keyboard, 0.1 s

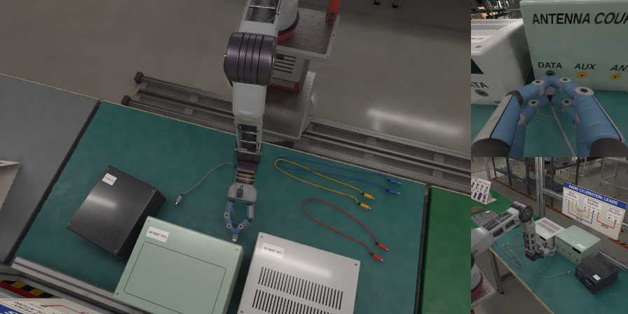R -55 1030 208, -19 39 -90, -98 0 21, 0, tips 18 -3 146, 18 6 147, -18 10 147, -18 -9 147. Base. Camera 1092, -5 91 41, 100 6 0

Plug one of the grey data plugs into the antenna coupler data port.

> d1 r1 w1 k1 e2
